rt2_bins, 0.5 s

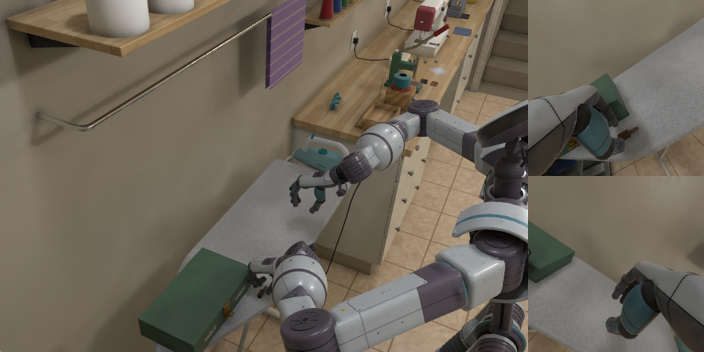R 619 -75 1080, 17 0 -98, 98 3 17, 40, tips 21 28 153, 30 88 155, 6 88 155. L 630 206 927, 9 1 -100, -100 -3 -9, 14, tips 21 -34 153, 23 -82 155, 9 -55 92. Base. Camera 92 1224 2210, 38 -71 -59, -88 -48 2

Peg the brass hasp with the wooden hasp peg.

0 128 128 128 128 128 128 169 128 128 128 128 128 128 128 128 128 129 127 113 129 127 128 226 128 128 128 128 128 128 128 128 128 128 128 128
